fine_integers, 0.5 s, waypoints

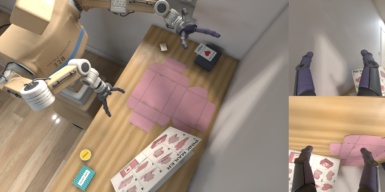R 466 -109 102, 47 -1 -88, 1 100 -1, 126, tips 0 -74 146, 0 74 146. L 737 187 454, 72 -56 40, -63 -78 5, 126, tips 0 75 146, 0 -74 147. Base. Camera 755 -367 1152, -15 32 -93, 89 45 1
46565,-10869,10172,79,26530,-108,12610,0,-7440,14585,0,7377,14630,73732,18737,45365,13918,-4334,20889,12610,0,7452,14604,0,-7407,14654,0,0,0

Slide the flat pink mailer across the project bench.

46568,-9831,10176,73,26497,-46,12570,0,-7461,14588,0,7366,14641,73784,18714,45316,13924,-4293,20884,12610,0,7453,14603,0,-7407,14654,20,-3,7
